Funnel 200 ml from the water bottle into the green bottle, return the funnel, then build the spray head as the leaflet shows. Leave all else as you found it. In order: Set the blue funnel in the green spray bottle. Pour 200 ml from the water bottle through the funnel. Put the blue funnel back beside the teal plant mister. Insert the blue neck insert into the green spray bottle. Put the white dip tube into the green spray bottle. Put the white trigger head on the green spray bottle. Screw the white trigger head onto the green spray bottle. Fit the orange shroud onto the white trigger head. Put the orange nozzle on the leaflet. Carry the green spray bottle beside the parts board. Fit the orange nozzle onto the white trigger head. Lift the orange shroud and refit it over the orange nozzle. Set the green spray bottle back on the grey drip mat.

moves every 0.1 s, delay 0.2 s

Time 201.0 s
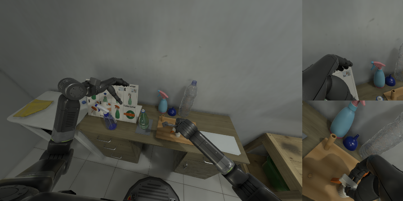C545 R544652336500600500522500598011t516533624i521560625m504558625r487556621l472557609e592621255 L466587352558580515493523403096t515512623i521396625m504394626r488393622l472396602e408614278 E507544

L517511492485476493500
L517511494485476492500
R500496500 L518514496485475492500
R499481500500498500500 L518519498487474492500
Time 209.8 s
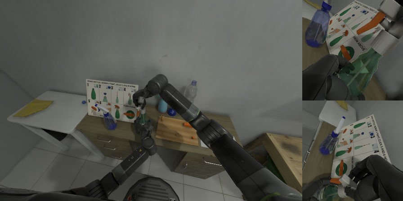C545 R484612352501600501422500563012t516533624i521560625m503558625r488556622l472557609e562594297 L489653356529537588595501469062t518488624i522411626m505411625r488409622l473413609e444634251 E507544

R498499503500529500500e492497502
R499500502500525500500e497490506
R500500502500518500500t500510497m501497499e499489506
R500499502500510500500
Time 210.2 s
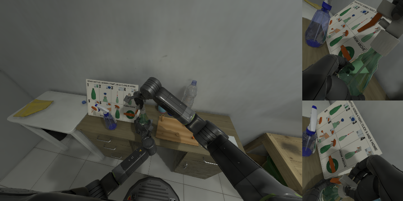C545 R484612353501600500453500588011t516533624i521560625m503558625r488556622l472557609e559593297 L489653356529537588595501469062t518488624i522411626m505411625r488409622l473413609e444634251 E507544

hold
hold
hold
hold
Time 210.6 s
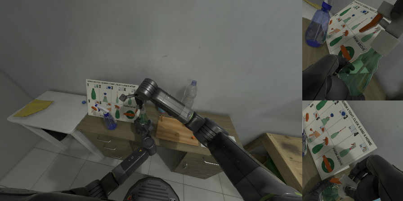C544 R483612353501600500461500592012t516533624i521560625m504558626r488556622l472557609e559592298 L489653356529537588595501469062t518488624i522411626m505411625r488409622l473413609e444634251 E507544

hold
R499500500
hold
hold
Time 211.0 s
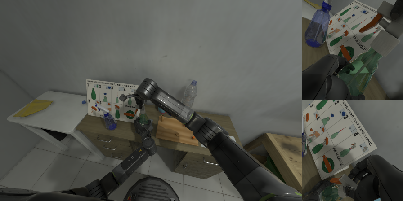C544 R483612353501600500461500592012t516533624i521560625m504558626r488556622l472557609e559592298 L489653356529537588595501469062t518488624i522411626m505411625r488409622l473413609e444634251 E507544

hold
Rt500506498i500497499m500498499r500499499
Rt500501500i500499500m500499500r500499500
Rt500499500i500501500m500501500r500501500l500501500
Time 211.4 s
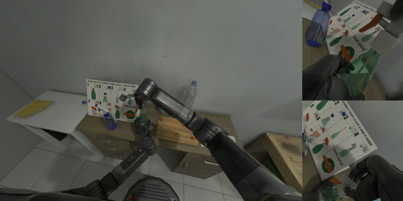C544 R483612353501600500461500592012t516532624i521560625m504558626r488556622l472557609e559592298 L489653356529537588595501469062t518488624i522411626m505411625r488409622l473413609e444634251 E507544

Rt500499500i500502500m500502500r500502500l500502500
Rt500498500i500502500m500503500r500503500l500503500
Rt500498500i500503500m500503500r500503500l500503500
Rt500494500i500507500m500509500r500510500l500508500
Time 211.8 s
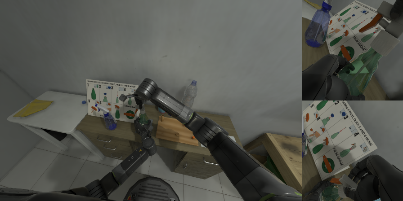C544 R483612353501600500461500592015t516531624i521562625m504560626r487557622l472558609e559592298 L489653356529537588595501469062t518488624i522411626m505411625r488409622l473413609e444634251 E507544

Rt500489500i500512500m500513500r500510500l500514500
Rt500491500i500509500r500511500
Rr500509500l501510500
hold
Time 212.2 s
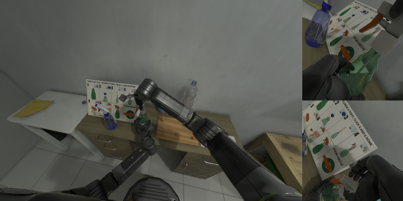C544 R483612353501600500461500592037t515521625i521573625m504573626r487569622l472572609e559592298 L489653356529537588595501469062t518488624i522411626m505411625r488409622l473413609e444634251 E507544

hold
Rl500501500
hold
hold
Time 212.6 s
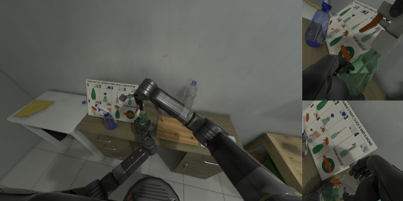C544 R483612353501600500461500592040t515519625i521574625m504574626r487575622l473577609e559592298 L489653356529537588595501469062t518488624i522411626m505411625r488409622l473413609e444634251 E507544

hold
hold
hold
R500495499501497501500
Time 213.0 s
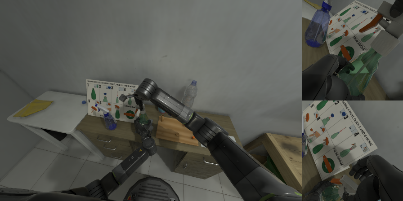C544 R483612353501600500461500592040t515519625i521574625m504574626r487575622l473577609e559592298 L489653356529537588595501469062t518488624i522411626m505411625r488409622l473413609e444634251 E507544

R499485497504490505500
R498479494509482509500
R498483492513472513500
R498490490515466516500
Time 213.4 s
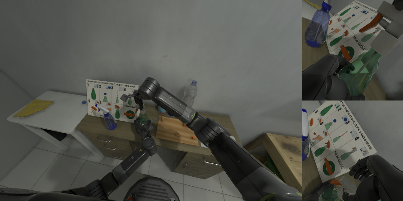C545 R482607352494600506450492586040t515519625i521574625m504574626r487575622l473577609e563593297 L489653356529537588595501469062t518488624i522411626m505411625r488409622l473413609e444634251 E507544

R497493490516463517500
R495498492515466517500
R493509497512473514500
R491516502508483509500
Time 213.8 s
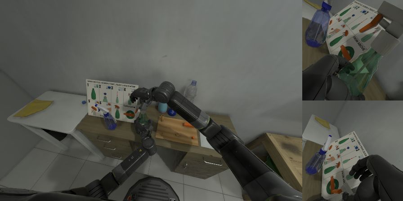C544 R479604349467593517421463549040t515519625i521574625m504574626r487575622l473577609e575598292 L488653356529537588595501469062t518488624i522411626m505411625r488409621l473413609e444634251 E507544

R490513505504492505500
R490506508
R490502513
R492500517
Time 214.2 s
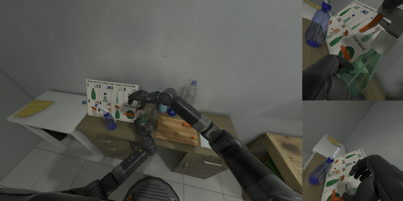C544 R476608350456588518418453533040t515519625i521574625m504574626r487575622l473577609e575601290 L488653356529537588595501469062t518488624i522411626m505411625r488409621l473413609e444634251 E507544

R495500520t499501500
R500500521
R506500520
R512500518t498501499 Lt498469493m500517498
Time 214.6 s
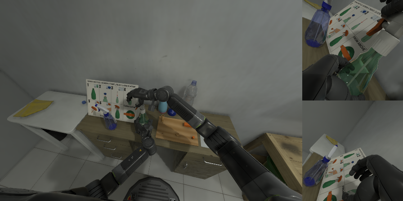C544 R473609358456588518418453533040t517519625i521574625m504574626r487575622l473577609e570598293 L489653356529537588595501469062t519488624i522411626m505411625r488409621l473413609e444634251 E507544

R516500515t497500499
R519501511t496498500
R522502506
R522502501t497496500
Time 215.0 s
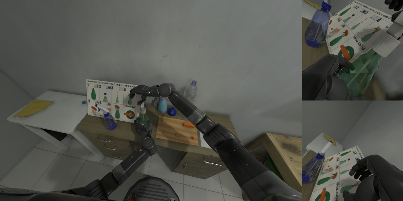C544 R479608364456588518419453533037t516522624i521574625m504574626r487575622l473577609e571597294 L489653356529537588595501469062t518488624i522411626m505411625r488409622l473413609e444634251 E507544

R520501494t498496500
R518501490t498495500e520503493
R515501485 L499505499
R511501482t500495501
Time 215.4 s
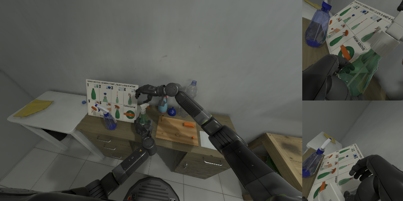C544 R487609363456588518418453533038t513521624i521574625m504574626r487575622l473577609e577598292 L489653356529537588595501469062t518488624i522411626m505411625r488409621l473413609e444634251 E507544

R505501479
R499501479t502497501
R494500479
R492500483t503499500
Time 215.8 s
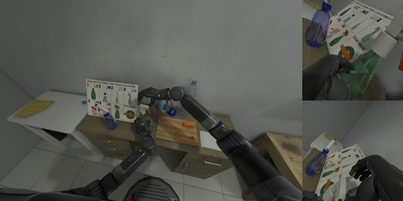C545 R490609355456588518418453533042t512517625i521574625m504574626r487575622l473577609e583600288 L488653356529537589595501469062t518488624i522411626m505411625r488409621l473413609e444634251 E507544

Rt503500500
R498499497t503501500 L499505499
Rt503502500
hold
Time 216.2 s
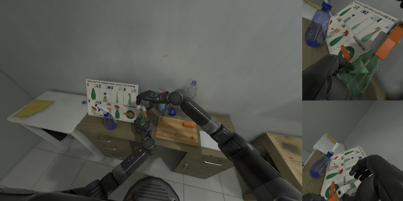C545 R488609350456588518418453533043t514516625i521574625m504574626r487575622l473577609e584601286 L488653356529537588595501469062t518488624i522411626m505411625r488409621l473413609e444634251 E507544

R499500500t503503499
R494500497
R487500493t502503499 Lt500470494m499517498
R481499492t502503500
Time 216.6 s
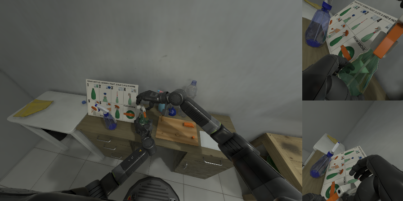C545 R487609350456588518418453533041t515518624i521574625m504574626r487575622l473577609e584601286 L488653356529537589595501469062t518488624i522411626m505411625r488409621l473413609e443634251 E507544

R478499495
R478500502
R480500507t501503500
R483500512
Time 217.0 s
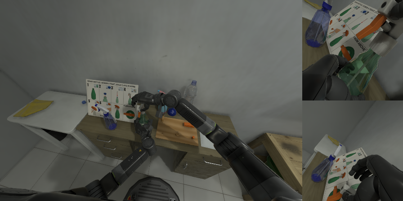C544 R479609348456588518418453533040t516519624i521574625m504574626r487575622l473577609e578602288 L488653356529537589595501469062t519487624i522410626m505411625r488409622l473413609e443634251 E507544

R486499516t500502500
R491499519t499502500
R496500521
R502500521t498502500
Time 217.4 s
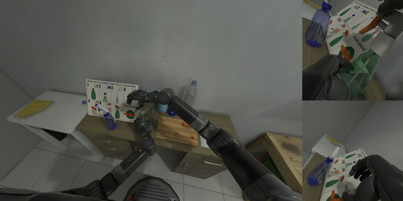C545 R473609354456588518418453533039t517520624i521574625m504574626r487575622l473577609e572600292 L488653356529537588595501469062t519488624i522410626m505411625r488409622l473413609e444634251 E507544

R507500520t498501500
R513500518t497500500
R517500515
R519502510t496497500
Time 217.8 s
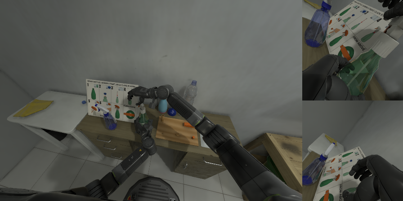C545 R475609362456588518418453533037t517523624i521574625m504574626r487575622l473577609e570597294 L489653356529537588595501469062t519488624i522411626m505411625r488409621l473413609e444634251 E507544

R521501506
R521501500t497496500
R520501494t498495500
R518501488
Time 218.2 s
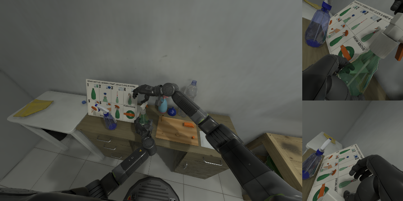C545 R483609364456588518418453533037t514522624i521574625m504574626r487575622l473577609e574597293 L489653356529537588595501469062t518488624i522411626m505411625r488409621l473413609e444634251 E507544

R515501485t500495500
R510501482t501495501
R505501480
R499500479
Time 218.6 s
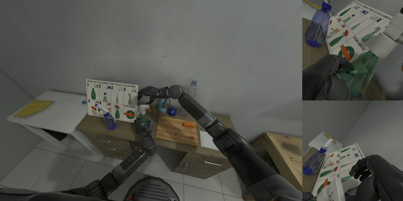C545 R490610359456588518418453533041t513519624i521574625m504574626r487575622l473577609e581600289 L488653355529537589595502469062t518488624i522411626m505411625r488409621l473413609e444634251 E507544

R494500480t502499500
R491499484
R491499489t503501500
R493500493
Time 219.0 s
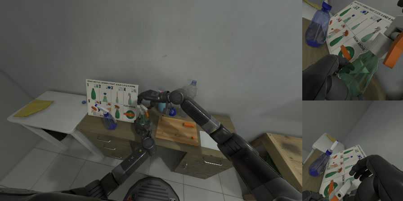C545 R488610351456588518418453533043t513516625i521574625m504574626r487575622l473577609e583602286 L488653355529537589595501469062t518488624i522411626m505411625r488409621l473413609e443634251 E507544

R496499497500499499500t503502500
R500491502499495495500t503502500
R504480506499490490500
R501482505498481481500t502503499
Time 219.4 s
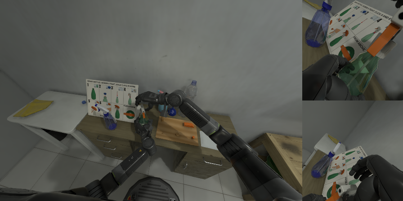C544 R487609349458589517416455531042t515517625i521574625m504574626r487575622l473577609e583601287 L488653356529537589595501469062t518488624i522411626m505411625r488409621l473413609e443634251 E507544

R496493500496472473500t499501499
R493501496496470472500
R493502495497474475500t498500500
R496501496498484483500
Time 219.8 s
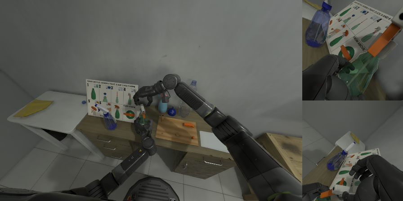C545 R487606349485599503401485501040t516519624i521574625m504574626r487575622l473577609e572583301 L488653355529537589595501469062t518488624i522411626m505411625r488409621l473413609e444634251 E507544

R499499498499493492500
hold
hold
hold
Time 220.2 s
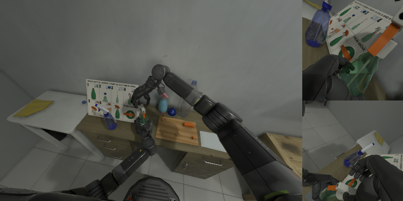C545 R487606348500600500401500486040t515519624i521574625m504574626r487575622l473577609e565576304 L489653355529537589595501469062t518488624i522411626m505411625r488409621l473413609e444634251 E507544

R500506500500495500500t500504500i500496500m500495499r500495500l500496500
R502511500500491500500
R502514499500491500500t500504500i500496500m500496500l500496500
R502513500500494500500t500503500i500499500m500499500
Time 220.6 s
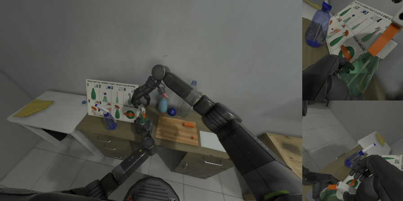C545 R487608348500600500402500480034t515522624i521571625m504571625r487571622l473574609e564577304 L488653355529537589595501469062t518488624i522411626m505411625r488409621l473413609e444634251 E507544

R501511500t500500501i500499500 Lt498470494l501501500
R500509500500498500500t500501500i500499500m500499500
R500505500t500506499i500496500m500498500
R500502500500500500500t500501500i500500501m500500501
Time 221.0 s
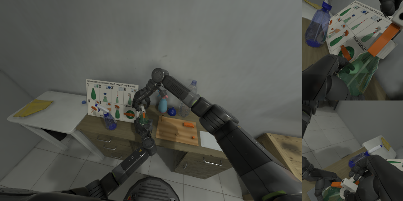C545 R488613348500600500403500475030t515524625i521569625m504569625r487570622l472572609e563579304 L488653355529537589595501469062t518488624i522411626m505411625r488409621l473413609e444634251 E507544

Rt500499500i500501500m500501500
hold
hold
Rt500504500i500495500m500495500r500495500l500495500
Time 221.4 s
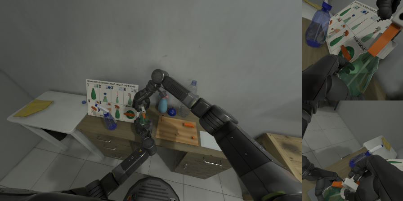C545 R488614348500600500403500474029t515525624i521569625m504569625r487570622l472572609e563579303 L489653355529537589595501469062t518488624i522411626m505411625r488409621l473413609e444634251 E507544

Ri500496500
Rt500504500i500496500m500495500r500495500l500495500
Rt500504500i500495500m500495500r500495500l500495500
Rt500504500m500495500r500495500l500495500
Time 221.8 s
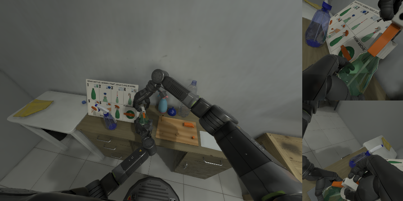C545 R488614348500600500403500475022t515528624i521565625m504565625r487566622l472568609e563579303 L489653355529537589595501469062t518488624i522411626m505411625r488409621l473413609e444634251 E507544

Rt500499500i500495500m500495500r500495500l500495500
Ri500495500m500495500r500495500l500495500
Ri500495500m500495500r500495500l500494500
Ri500495500m500499500r500495500l500494500
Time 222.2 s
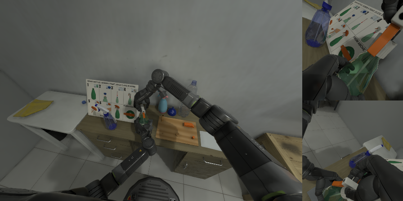C545 R488614348500600500403500475015t515529624i521559625m504559626r487559622l472561609e563579303 L488653355529537589595501469062t518488624i522411626m505411625r488409621l473413609e444634251 E507544

Ri500494500r500494500l500494500 Ll499501500
Rt501509498i500496498m500497498r500498499
Rt502524493i499491495m501493497r501496498
Rt504536486i499485492m501490496r501494498
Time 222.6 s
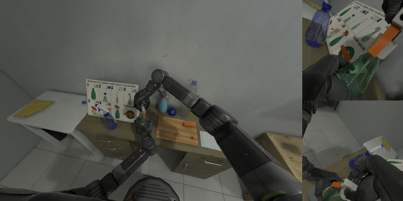C545 R488613348500600500403500474013t515527624i521555626m504557625r487555622l472553609e563579304 L489653356529537589595501469062t518488624i522411626m505411625r488409621l472413609e444634251 E507544

Rt504536484i499482492m501490496r501494498 Lt500470494l500502500
Rt503535484i498480491m500489495l500499500
Rm500489495r501493497
hold
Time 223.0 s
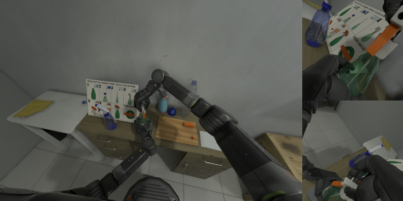C545 R488614348500600501403500475010t517531624i526555625m504555625r488555622l472553609e563579303 L489653355529537589595501469062t518488624i522411626m505411625r488409621l472414609e444634251 E507544

hold
R499500500500510500500
R497500500500519500500e515504497
R496500499500525500500
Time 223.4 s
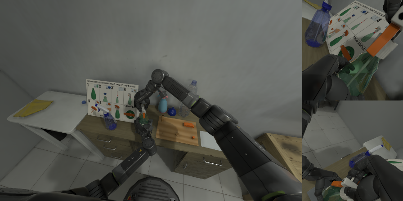C545 R488614348500600501403500475010t516531624i525555625m504555625r488555622l472552609e563579303 L489653355529537589595501469062t518488624i522411626m505411625r488409621l472414609e444634251 E507544

R495499500500525500500
R495500500500525501500
R495500501500525501500
R495500501500526501500
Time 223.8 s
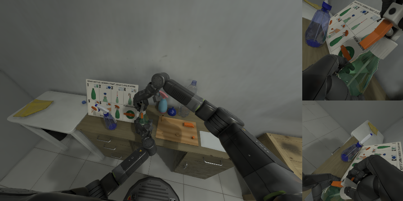C545 R486614348500600501401500512010t516531624i525555625m504555625r488555622l472552609e569582302 L489653355529537589595501469062t518488624i522411626m505411625r488409621l472414609e444634251 E507544

R495499501500525500500
R496499501500520500500i495480491
R497499500500514500500
R497499500500512501500
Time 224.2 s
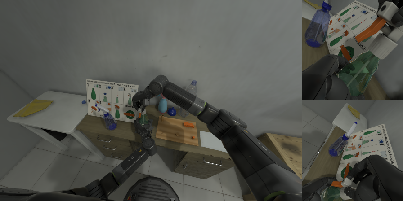C545 R484614349500600501410500544010t516531624i523556625m504555625r488555622l472552609e571583301 L489653355529537589595501469062t518488624i522411626m505411625r488409621l472414609e444634251 E507544

R498500501500513501500
R498500502500514500500
R497500502500514500500
R497500502500514500500
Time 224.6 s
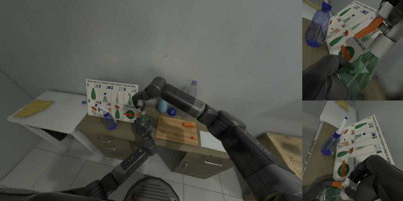C545 R483614350500600501419499559010t515531624i519556625m503556625r487555622l472552609e570584301 L489653355529537588595501469062t518488624i522411626m505411625r488409621l472414609e444634251 E507544

R498500502500514500500
R498500502500514500500
R498500502500514500500i500481491m501488494r501492496
R498500502500514500500e494498502
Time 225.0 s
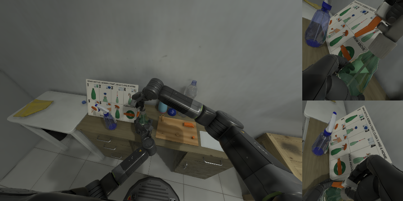C544 R482614350500600501431499573010t514530624i519555625m503556625r487556623l472552609e568584301 L489653356529537588595501468062t518488624i522411626m505411625r488409621l472414609e443634251 E507544

R499500503500514500500
R499500503500515500500 Ll501502501
R499500503500515500500
R499500503500514500500t507537484i495485493
